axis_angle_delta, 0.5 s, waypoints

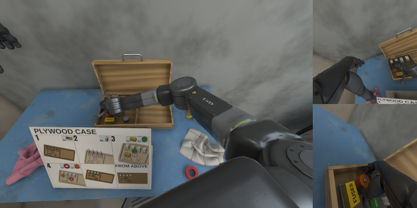R 574 72 40, 16 4 -99, 90 41 16, 36, tips 15 21 124, 24 72 125, 6 72 125, -10 42 56, -22 42 51. L 456 197 495, 0 0 -100, -100 0 0, 96, tips 15 12 123, 21 -106 124, 4 -106 125, -13 -107 122, -28 -104 102. Base. Head -22 50. Camera 70 -27 648, 59 -24 -77, -37 -93 1

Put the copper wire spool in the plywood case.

right position: 0.1 -0.1 0.0; gripper: 4.7; thumb: 0.0 -0.6 0.0; index: 0.0 0.6 0.0; middle: -0.1 0.5 0.0; ring: 0.0 -0.2 0.2; little: 0.1 -0.1 0.1
left position: 0.0 0.0 0.0; rotation: 0.86 0.48 0.18 0.1
